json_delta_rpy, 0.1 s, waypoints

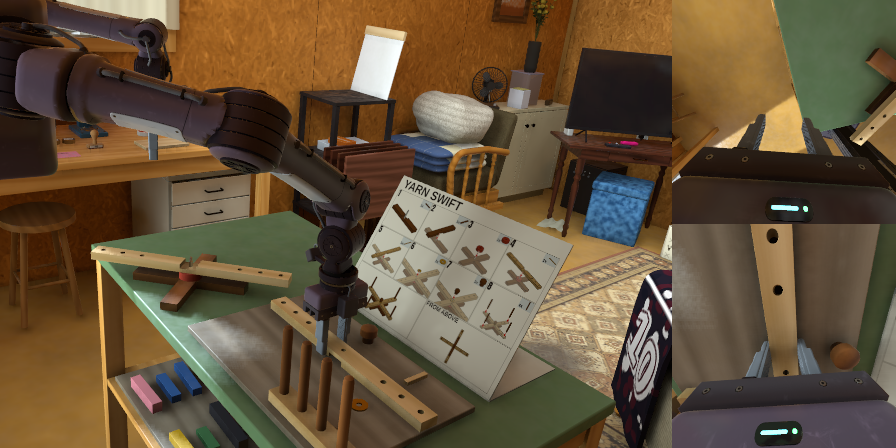R 535 -325 25, 0 0 -100, 100 5 0, 35. L 448 387 206, 0 0 -100, -30 -95 0, 52. Base. Camera -63 -1128 647, 55 76 -36, 83 -56 9

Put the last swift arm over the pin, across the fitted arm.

{"right": {"position": {"x": 0.5, "y": 0.2, "z": 0.2}, "rotation": {"roll": -0.4, "pitch": 0.5, "yaw": 0.0}, "grip": 0.00}, "left": {"position": {"x": 0.1, "y": -0.4, "z": 0.1}, "rotation": {"roll": -0.1, "pitch": 0.2, "yaw": -0.2}}, "base": {"forward": -0.1, "left": -0.6, "turn_left": 0.0}}
